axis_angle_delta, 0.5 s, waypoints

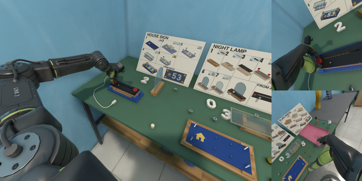R 322 -362 1107, 55 52 -65, 47 -84 -27, 96, tips 15 -12 123, 21 106 124, 4 106 125, -13 107 122, -28 104 102. L 479 551 847, -1 0 -100, -91 -41 1, 15, tips 17 -30 123, 23 -62 125, 6 -59 125, -10 -40 64, -21 -39 57. Base. Head 39 41. Camera 85 54 1306, 59 47 -66, 63 -78 0

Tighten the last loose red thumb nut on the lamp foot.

right position: 0.0 0.0 0.0
left position: 0.0 0.0 0.1; rotation: -0.01 0.00 -1.00 40.5; gripper: 0.0; thumb: 0.1 -2.7 -1.0; index: -0.2 1.5 -0.6; middle: -0.1 1.5 -0.7; ring: 0.0 0.0 -0.5; little: 0.0 -0.1 -0.4
base: 0.0 0.0 0.0
